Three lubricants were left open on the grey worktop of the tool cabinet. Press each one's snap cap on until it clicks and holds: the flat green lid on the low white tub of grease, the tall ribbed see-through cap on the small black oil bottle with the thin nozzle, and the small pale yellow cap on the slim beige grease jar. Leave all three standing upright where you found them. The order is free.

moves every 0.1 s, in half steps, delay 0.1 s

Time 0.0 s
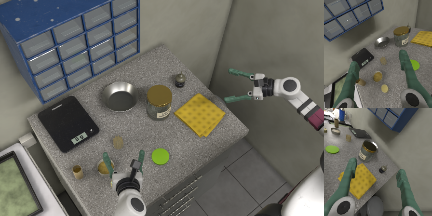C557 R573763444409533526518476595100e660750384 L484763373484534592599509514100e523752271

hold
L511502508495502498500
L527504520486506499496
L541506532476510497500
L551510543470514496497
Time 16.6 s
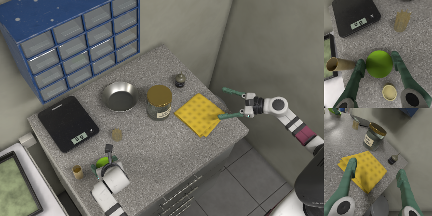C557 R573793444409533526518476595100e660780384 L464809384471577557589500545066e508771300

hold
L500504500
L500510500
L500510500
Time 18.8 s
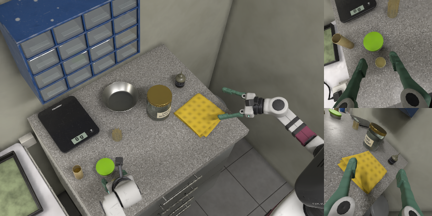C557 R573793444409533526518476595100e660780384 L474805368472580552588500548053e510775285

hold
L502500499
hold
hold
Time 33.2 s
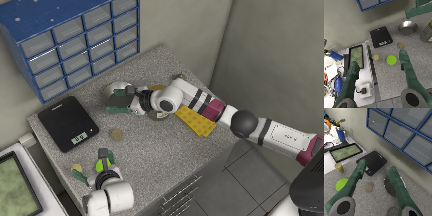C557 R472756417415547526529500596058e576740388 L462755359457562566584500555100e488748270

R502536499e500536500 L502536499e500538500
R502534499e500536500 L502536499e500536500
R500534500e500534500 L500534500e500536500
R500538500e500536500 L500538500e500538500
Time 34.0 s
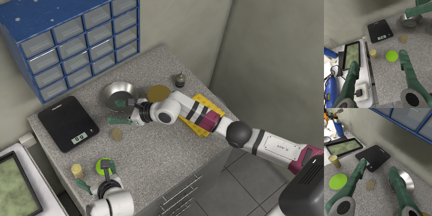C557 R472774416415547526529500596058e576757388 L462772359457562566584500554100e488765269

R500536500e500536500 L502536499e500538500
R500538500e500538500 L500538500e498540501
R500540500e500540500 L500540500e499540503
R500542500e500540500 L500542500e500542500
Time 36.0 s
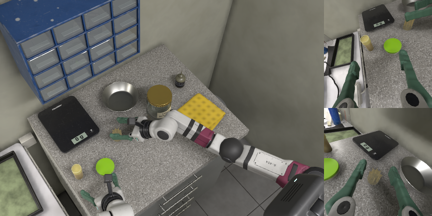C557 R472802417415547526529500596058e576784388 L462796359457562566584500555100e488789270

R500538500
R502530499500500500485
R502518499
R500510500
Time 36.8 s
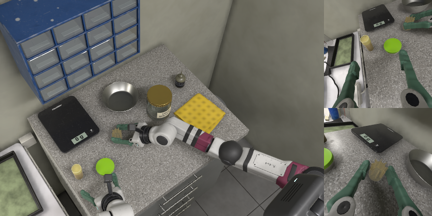C557 R472811416415547526529500596043e577786387 L462796359457562566584500555100e488789270

R500500500500500500460
R501500502500500500462
hold
hold
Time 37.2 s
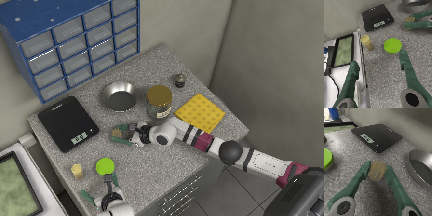C557 R472811417415547525529500596035e577786387 L462796359457562566584500555100e488789270

hold
hold
hold
R502474499
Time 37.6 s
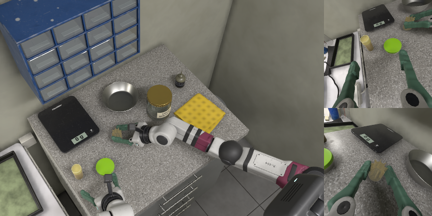C557 R472811417415547526529500596035e577786387 L462796359457562566584500555100e488789270

R500446500
R500422500
R502408499
R505402502500502500500
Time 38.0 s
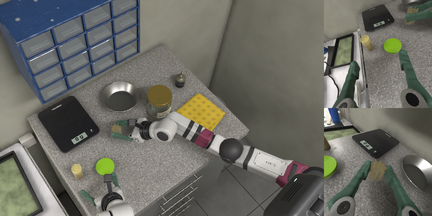C557 R472797417415547526529500596035e576780389 L462796359457562566584500554100e488789270

R511406512500504500500
R529422532500506500500
R550446553500510500500
R562472567500514500500
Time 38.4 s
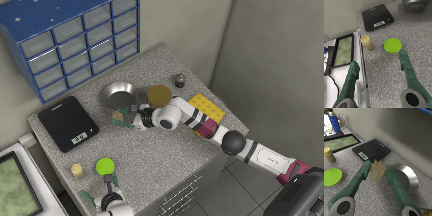C557 R476779421416547529533500595035e578774394 L462796359457561566584500554100e488789270

R568492574500514500500 L501500502
R569500576500516500500
R569500576499516498500
R569500576499516498500
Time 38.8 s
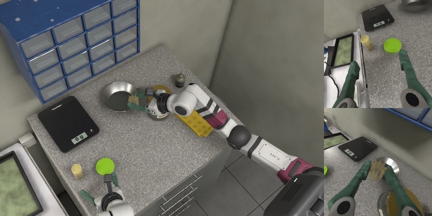C557 R491776437420547538543500590035e587780402 L462796359457562566584500554100e488789270

R570500573500516500500
R570498573500516500500
R568500574500516500500
R568498574500516500500
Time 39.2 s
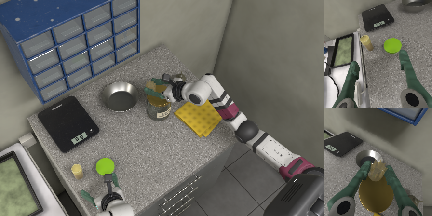C557 R509776456426547548555500584034e596783410 L462796359457562566584500554100e488789270

R570498573500516500500
R570498573500516500500
R568500574500516500500
R567500573502514499500
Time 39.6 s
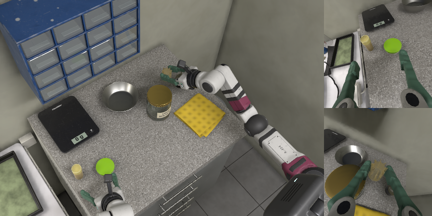C557 R524775472432547557564501576034e605782416 L462796359457562566584500554100e488789270

R565504569502514499500
R549526551500512500500
R528544530500508500500
R511540512
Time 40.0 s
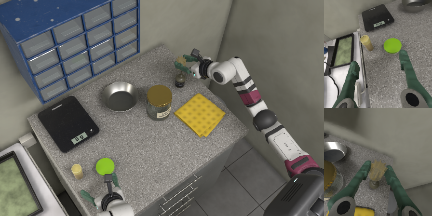C557 R535781484437547562570500571034e612783418 L462796359457562566584500554100e488789270

R504524503
R499512498
R499508498
hold
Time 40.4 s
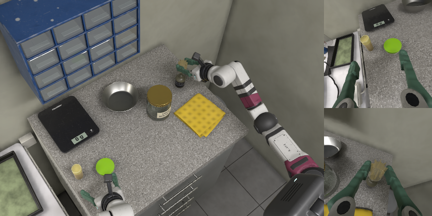C557 R535784484438547562571500571034e613786418 L462796359457562566584500555100e488789270

hold
hold
R502510499
R502522499
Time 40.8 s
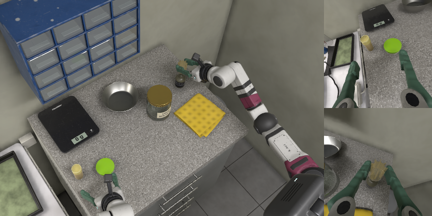C557 R535785484438547562571500571034e613787418 L462796359457562566584500555100e488789270

R500530500
R500536500
R500536500
R500532500
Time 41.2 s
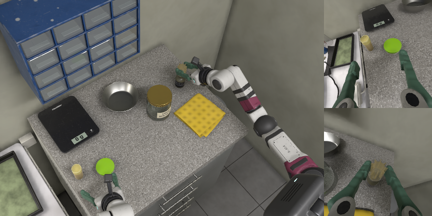C557 R535792484438547562571500571034e614791417 L462796359457562566584500554100e488789270

R500522500
R502516499
R500510500
R500506500
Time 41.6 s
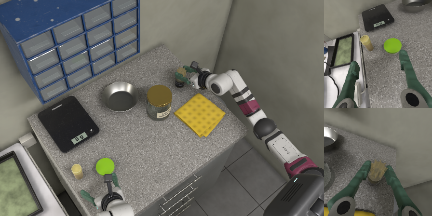C557 R535797484438547562571500571034e614794416 L462796359457562566584500554100e488789270

R500506500
R500512500
R500514500
R500518500
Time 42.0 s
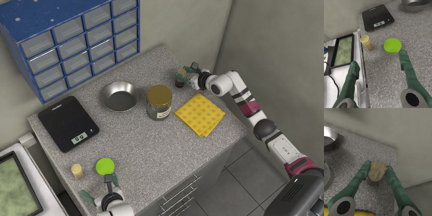C557 R535797484437546563571500571034e614794416 L462796359457561566584500554100e488789270

L499502503
hold
R499512503
R499506503
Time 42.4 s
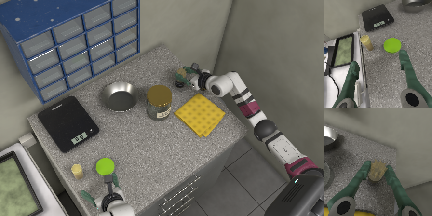C557 R536797484437546563571500571034e614794416 L462796359457561566584500554100e488789270

R499498503
R501492502 L499500503
R500490500
hold
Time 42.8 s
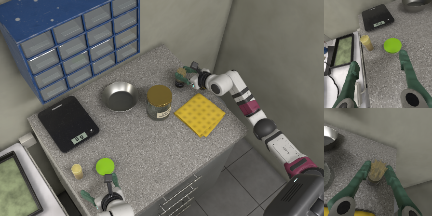C557 R535796484438547562571500571034e614793416 L462796359457562566584500555100e488789270

hold
hold
hold
R500482500 L500500500
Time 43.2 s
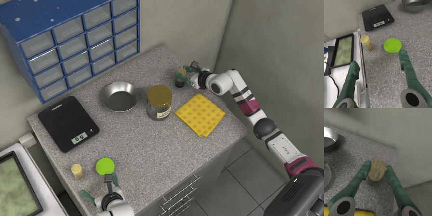C557 R535796484438547562571500571034e614793416 L462796359457562566584500555100e488789270

R500462500
R502456499
R502462499
R500478500
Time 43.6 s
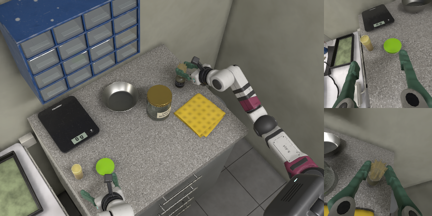C557 R535788484438547562571500571034e613788417 L462796359457562566584500554100e488789270

hold
hold
R500500500
R500502500
R502512499
